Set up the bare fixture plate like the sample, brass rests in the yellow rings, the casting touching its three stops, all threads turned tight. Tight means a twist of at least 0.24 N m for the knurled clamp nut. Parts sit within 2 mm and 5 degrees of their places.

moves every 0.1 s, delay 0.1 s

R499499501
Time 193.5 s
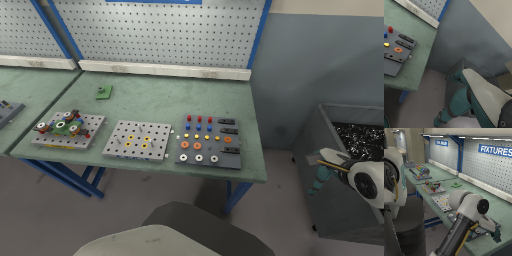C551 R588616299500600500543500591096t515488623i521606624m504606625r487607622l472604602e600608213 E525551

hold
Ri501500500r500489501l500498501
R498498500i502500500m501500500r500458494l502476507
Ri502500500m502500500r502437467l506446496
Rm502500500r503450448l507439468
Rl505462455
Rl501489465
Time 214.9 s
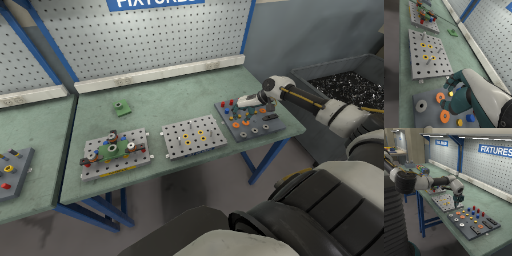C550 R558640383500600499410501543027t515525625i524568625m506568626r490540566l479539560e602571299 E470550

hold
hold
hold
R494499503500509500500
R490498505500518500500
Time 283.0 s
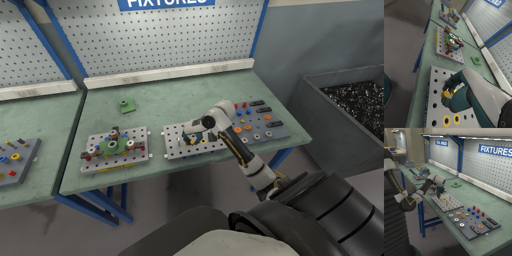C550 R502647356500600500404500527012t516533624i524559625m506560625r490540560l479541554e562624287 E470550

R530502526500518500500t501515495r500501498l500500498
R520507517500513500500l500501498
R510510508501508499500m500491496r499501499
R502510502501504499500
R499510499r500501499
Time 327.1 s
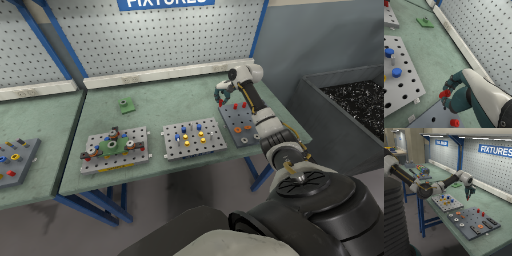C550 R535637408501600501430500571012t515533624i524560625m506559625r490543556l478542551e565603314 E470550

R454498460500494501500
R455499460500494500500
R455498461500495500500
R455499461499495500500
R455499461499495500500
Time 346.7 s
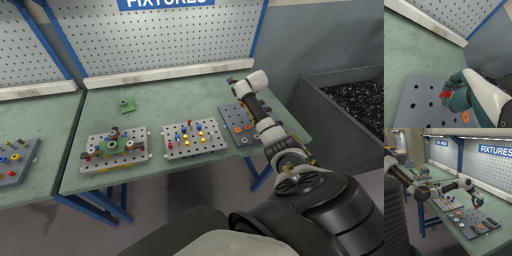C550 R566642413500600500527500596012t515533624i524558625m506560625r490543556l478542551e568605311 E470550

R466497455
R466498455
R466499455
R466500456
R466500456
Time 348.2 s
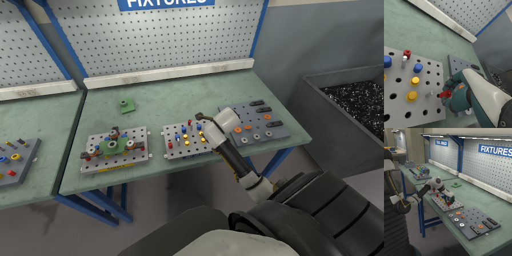C550 R532649369500600500527500596012t515533624i524559625m506561625r490543556l478542551e561627278 E470550

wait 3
R499499500
R498500501
R498500502
hold
hold
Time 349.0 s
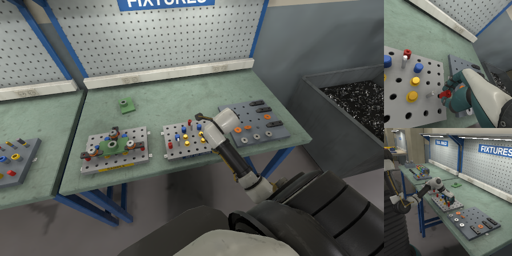C550 R532650370500600500527500596012t515533624i524559625m506561626r490543556l478542551e560627278 E470550

hold
R499503499
R500507500
R500509500
R499508500
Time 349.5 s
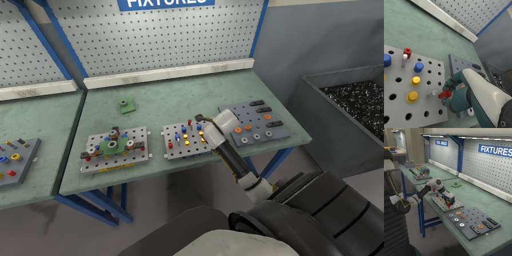C550 R533652370500600500527500596012t515533624i524559625m506561626r490543556l478542551e560627277 E470550

R499508499
R499508499
hold
hold
R499499499
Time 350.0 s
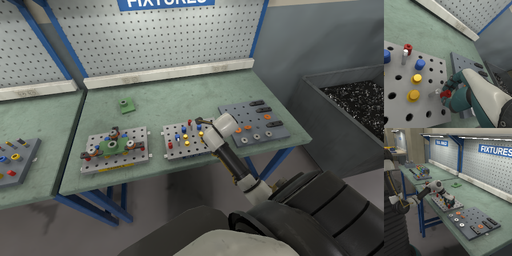C550 R533656370500600500527500596012t515533624i524559625m506561626r490543556l478542551e559628276 E470550

hold
hold
R499499499500503500500t500505499i499498499m500496499
R499499499500505500500t500499500i500499500m500499500
R499498499t500498500i500502500m500502500
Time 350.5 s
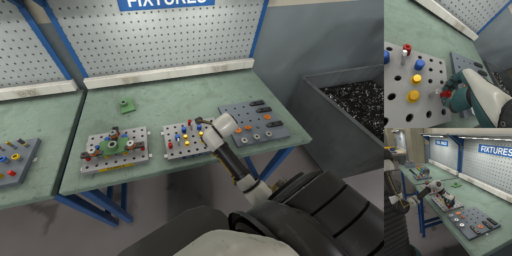C550 R532656370500600500529500596013t515532624i524559625m506561626r490543556l478542551e559628276 E470550

R499496500t500496500i500504500m500504500
R499489500t500494500i500509500m500507500r500499502l500499501
R499480500r500497503l501498505
R499470499t500498500i500504500m500503499r500498506l500499503
R499466499r500499504l501499505
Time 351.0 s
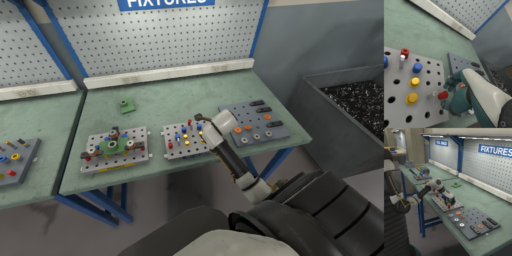C550 R533651370500600500531500595027t515526624i524568625m506568626r490540558l478540554e558628277 E470550

R499470500l500499504
R499479500r500500502
R499489499r500500502l500499502
Rr500500502
Rr500500502l501500501
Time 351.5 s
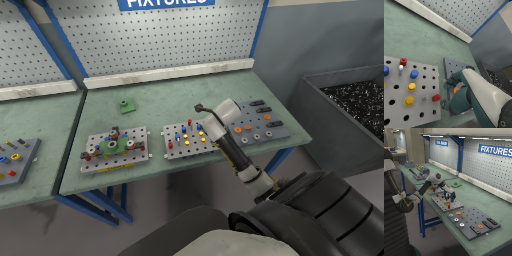C550 R532640370500600500531500595027t515526624i524568625m506568625r490540563l478539559e560626282 E470550

R499498500r500500502
Rr500500502
B502501502
B510506509
B520513520
B530519530
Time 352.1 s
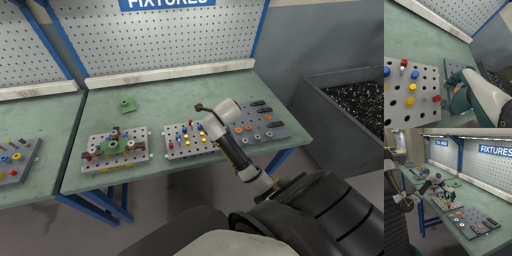C550 R532639371499600500531500595027t515526624i524568625m506568625r490540566l479539559e558626284 E470550

B537524538
R495500502500501499500 B543528542
B545530545
B544530544
B540527541
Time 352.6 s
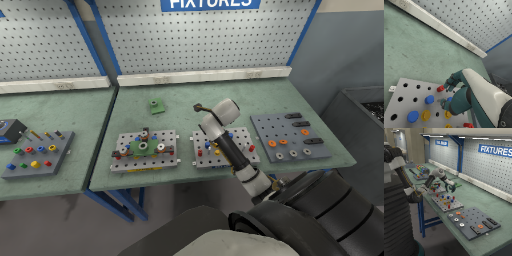C550 R532640370500600500532500595027t515526624i524568625m506568625r490540566l479539559e558626282 E470550

B534523535
B527518528
B518512519
hold
hold
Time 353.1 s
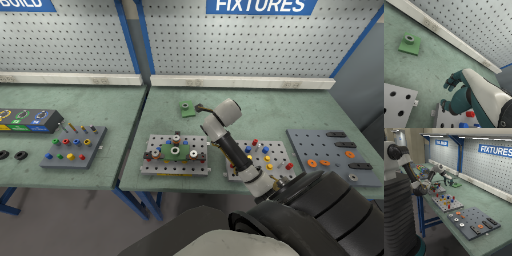C550 R534640370501600500532500595027t515526624i524568625m506568625r490540566l479539559e562626281 E470550

hold
hold
hold
hold
hold
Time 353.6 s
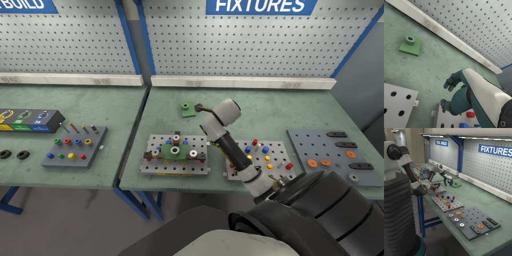C550 R532640370500600500532500595027t515526624i524568625m506568625r490540566l479539559e558626283 E470550

hold
hold
hold
hold
R493497507t500487500i500512500m500512500
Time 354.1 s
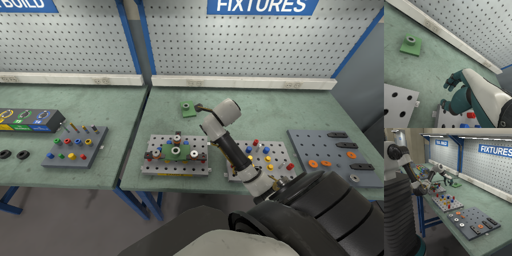C550 R533640370500600500532500595027t515526624i524568625m506568625r490540566l479539559e559626283 E470550

R486496516500499500500t500485500i500514500m500514500
R476496529500498500500
R469497539500497500500
R465497546500497500500
R465498547501497500500
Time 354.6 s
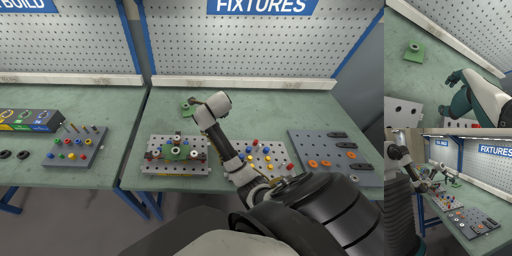C550 R525639381500600500529500596055t514512624i524582625m506582625r490540566l479539559e545626291 E470550

R465498547501497500500
R464498546501497500500
R465498545501497500500
R465499545501497500500
R468501542501497500500
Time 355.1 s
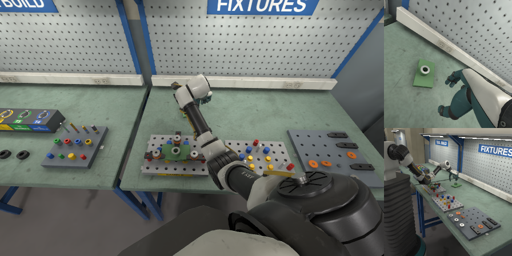C550 R507639405500600499524501597056t515511624i524582625m506582625r490540566l479539559e523615308 E470550

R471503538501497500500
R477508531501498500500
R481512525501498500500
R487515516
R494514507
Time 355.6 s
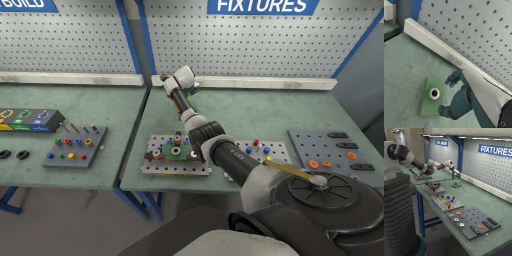C550 R494643424501600499519501598056t515511624i524582625m506582625r490540566l479539559e510596322 E470550

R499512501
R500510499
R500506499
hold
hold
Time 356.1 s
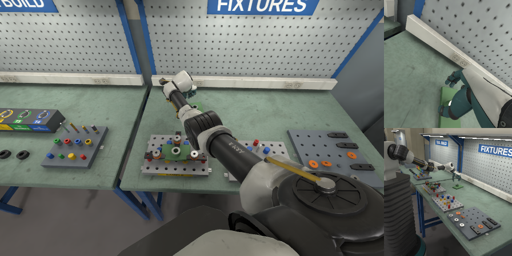C550 R492649426500600500519500598056t515511624i524582625m506582625r490540566l479539559e507590325 E470550

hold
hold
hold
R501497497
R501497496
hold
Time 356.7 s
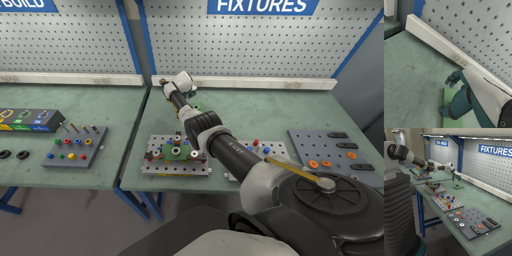C550 R492649426500600500519500598056t515511624i524582625m506582625r490540566l479539559e508591325 E470550

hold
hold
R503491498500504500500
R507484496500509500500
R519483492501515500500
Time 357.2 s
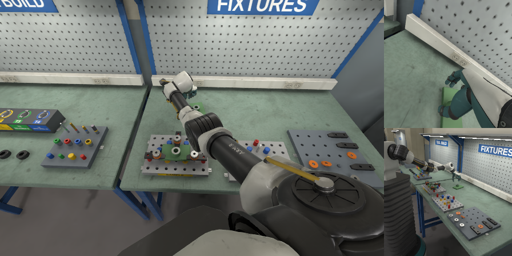C550 R493649426500600500521500598056t515511624i524582625m506582625r490540566l479539559e508592324 E470550

R530489487500518500500
R533496487500518500500
R527501490500515500500
R515506494500510500500
R506508496500505499500
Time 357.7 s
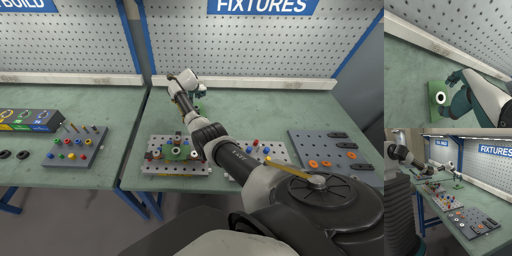C550 R505645422500600500547500588056t515511624i524582625m506582625r490540566l479539559e513600321 E470550

R500508498500502500500
R499507498
hold
hold
hold
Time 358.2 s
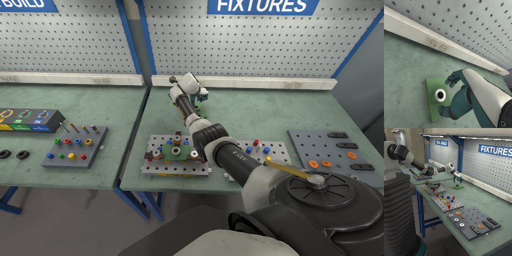C550 R507649421500600500551500586056t515511624i524582625m506582625r490540566l479539559e514600320 E470550

hold
R499505500
R499512501
R499517500
R499518500t500507500i500495500m500495500
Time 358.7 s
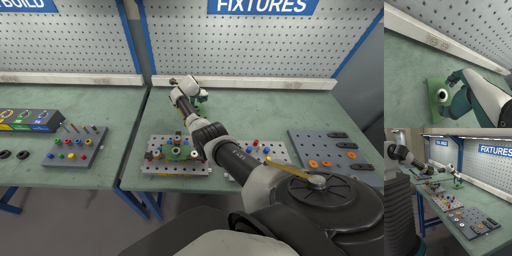C550 R507653422500600500551500586056t515511624i524582625m506582625r490540566l479539559e513599321 E470550

R499515499
R499509499i500495500
R500504498t500501500i500499500m501500500
Rt501507499i499496499m500497499r500500499l500500499
Rt500501500i500498500m500497500r500501500l500500501
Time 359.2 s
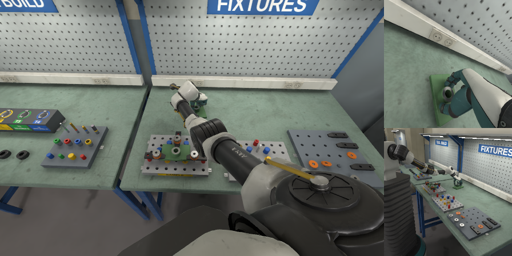C550 R507659422500600500551500586044t515518624i524577625m506578625r490540566l479539559e512597322 E470550

Rt501506500i500496500m500497500r500500499l500500499
Rt501514497i499493499m500494499r500501498l500500498
Rt502526493i499487497m500488497r500500497l501500497
Rt502528491i499486497m499487496r500500497
Rt502528491i499484496m499486496r500500497l501501497
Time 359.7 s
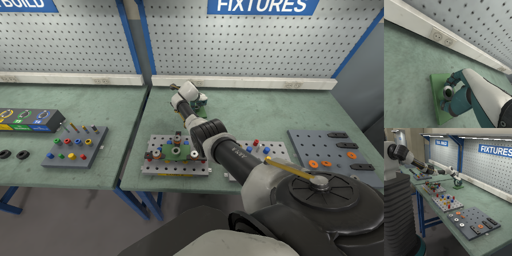C550 R507660422500600500551500586032t515524624i524571625m506572624r490540563l479539557e512597322 E470550

Rr500500497
Rr500500497l500500498
Rt503528490i497485496r500500497l500500498
Rt502525492i497487497m501489497l500500498
Rt502519495i498489498m501492498r500501498l500501498
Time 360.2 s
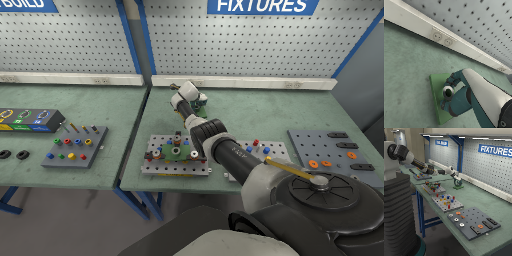C550 R507659422500600500551500586031t515525624i524571625m505571624r491540559l479540553e512597322 E470550

R500493498
R500486498r499501498l500501499
R500474499t502521494i498488497m500491497r499501499l500501499
R500460499t502524493i498486497m500489496
R499453499t502527491i497485496m500487495r500502499
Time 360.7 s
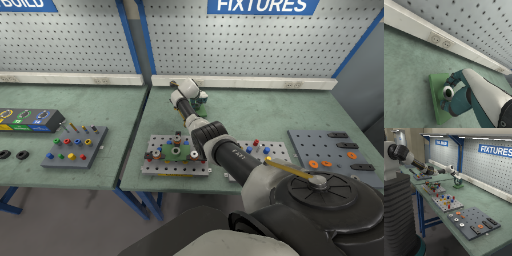C550 R507654421500600500551500586032t515525624i524571625m506572625r490542556l478541551e513598321 E470550

R499455498500500499500t503528490i497484495
R499464498
R500474498
R500484499
R500491499
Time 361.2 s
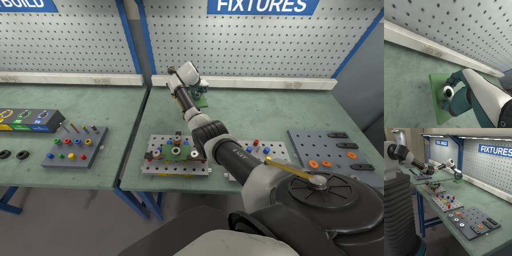C550 R507637421500600500551500586031t515525624i524571625m506571625r490543556l478542551e513598322 E470550

hold
hold
hold
R499496498
hold
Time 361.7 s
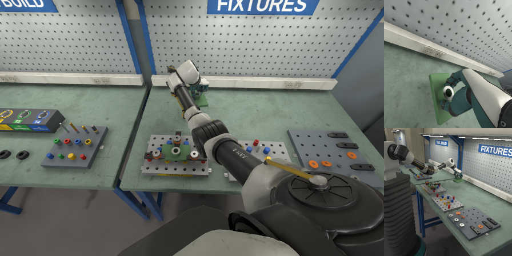C550 R507636421500600500551500586031t515525624i524571625m506571625r490543556l478542551e513598322 E470550

hold
R499496498
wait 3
B499499500
B496497499
B491494497
B486491496
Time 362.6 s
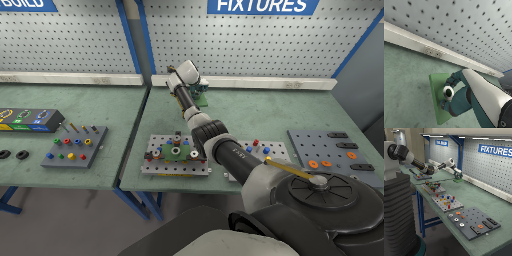C550 R507636421500600500551500586031t515525624i524571625m506571625r490543556l478542551e513598321 E470550

B481487494
B477484493
B472481492
B468479491
B465476490
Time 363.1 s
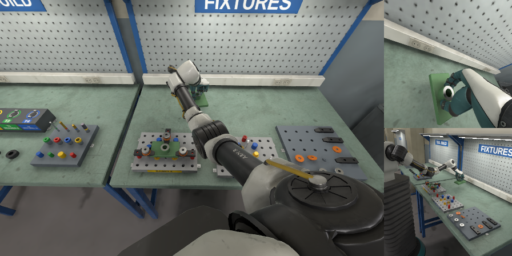C550 R507636421500600500551500586031t515525624i524571625m506571625r490543556l478542551e514598321 E470550

R499496498 B462474489
B460473488
B457471487
B456470487
B455470487
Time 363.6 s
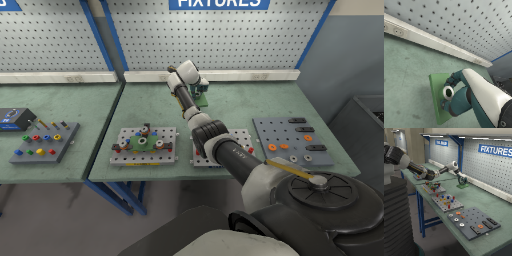C550 R507636421500600500551500586031t515525624i524571625m506571625r490543556l478542551e513598321 E470550

B454469487
B454469487
B455469487
B456470487
B458472488
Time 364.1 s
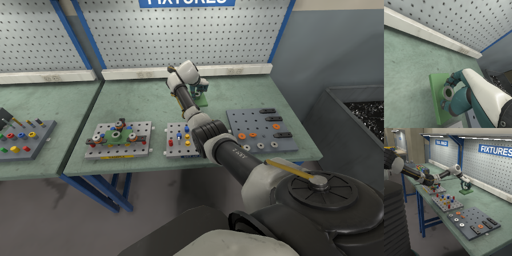C550 R507636421500600500551500586031t515525624i524571625m506571625r490543556l478542551e513598322 E470550

B460474489
B463475489
B466477490
B469479491
B474482492
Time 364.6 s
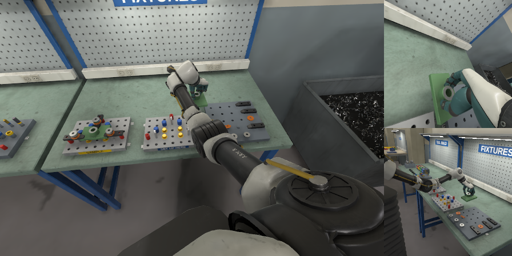C550 R506636422500600500551500586031t515525624i524571625m506571625r490543556l478542551e512597322 E470550

B478485493
B482488495
B487491497
B492494498
hold
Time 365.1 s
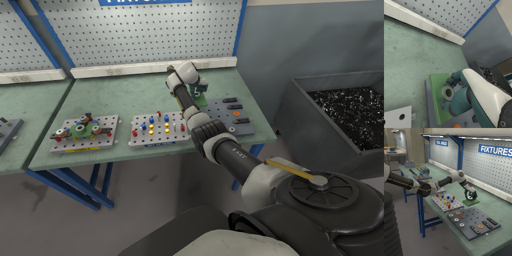C550 R506636422500600500551500586031t515525624i524571625m506571625r490543556l478542551e511597322 E470550

hold
hold
R493496493500495500500t503527491i498483495m500486494
R488495487500489500500
R483496483501484500500
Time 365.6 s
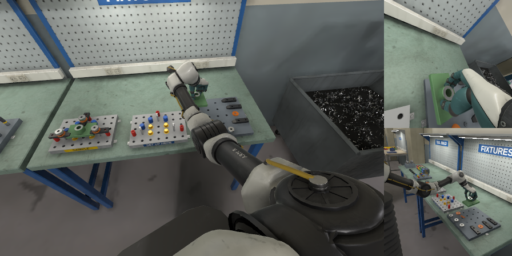C550 R506636421500600500549500587031t515525624i524571625m506571625r490543556l478542551e513598321 E470550

R480496481501481500500
R477497481500480500500
R476497481500480500500
R477497482500481500500
R477496481500481500500
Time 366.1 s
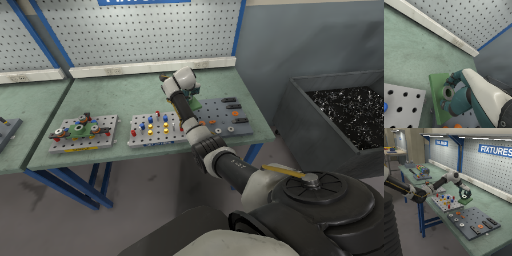C550 R495636413500600500519500598031t516525624i524571625m506571624r490543556l478542551e513607314 E470550

R477496480500480500500
R478497481500480500500
R477497481500480500500
R477497481500481500500
R477496481500481500500
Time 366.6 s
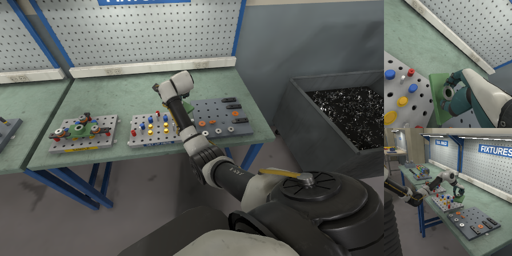C550 R483636404500600500484500599031t516525624i524571625m506571624r490543556l478542551e511612308 E470550

R477496482500481500500
R477497481500480501500
R477498481500480501500
R477498481500480500500
R477497481501481500500
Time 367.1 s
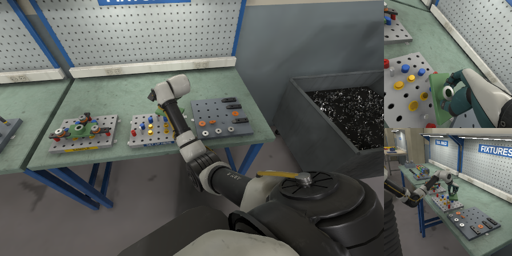C550 R472637395500600500451500587031t516525624i524571625m506571624r490543556l478542551e509614304 E470550

R477499481501480500500
R478501481500481500500
R480504483500481501500
R482506485500482501500
R489508490500488500500
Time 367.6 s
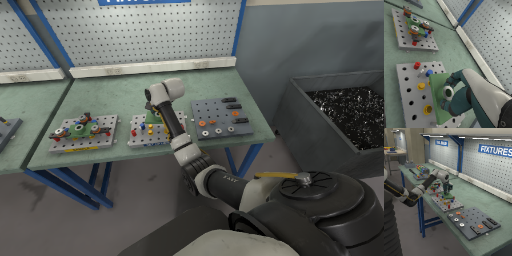C550 R460638386500600500424500565031t516525624i524571625m506571624r490543556l478542551e505614301 E470550

R494508494500494500500
R498508497500497500500
R500506498
R500502499
R500499499
